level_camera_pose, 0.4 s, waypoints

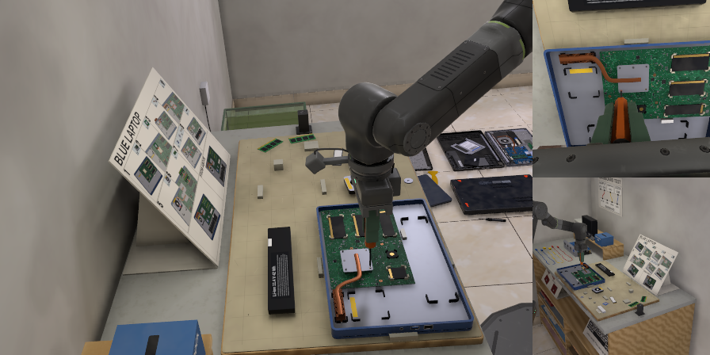R 119 595 710, 1 100 0, -4 0 100, 17. Base. Camera 724, -5 55 83, 100 10 0
R530649428501600500496500600017 B500500500

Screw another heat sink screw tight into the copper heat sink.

R530650428501600500517500598000
